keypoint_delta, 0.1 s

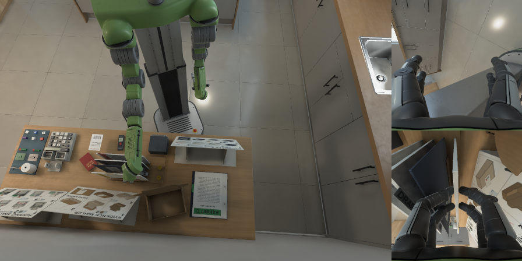R -381 1210 200, -34 94 3, -6 1 -100, 6, tips 18 -10 147, 18 12 147, -18 11 147, -18 -12 146. L 2 1500 1024, -15 57 81, 17 82 -55, 126, tips 19 74 147, 18 -74 146, -18 -74 147, -18 74 147. Base. Camera 2199, 0 93 36, 100 0 0

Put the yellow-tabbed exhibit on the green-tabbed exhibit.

R500500500499500494500500506t500502500i500495500m500494499r500504500 L500500500500500500500500501t500500500i500500500m500500500r500500500
